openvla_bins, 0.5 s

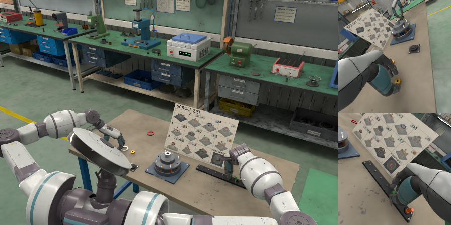R 323 329 1521, 0 87 50, 13 -49 86, 18, tips 22 39 153, 34 77 155, 9 77 154. L -338 222 1747, 1 87 50, -100 4 -5, 31, tips 21 -32 153, 34 -83 154, 9 -84 155. Base. Camera 1104, 0 -87 -50

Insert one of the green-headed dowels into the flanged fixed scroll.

128 131 130 128 128 128 22 128 132 128 128 123 128 128 124 128 128 128 128 128 128 128 66 128 128 128 128 128 128 128 128 128 128 128 128
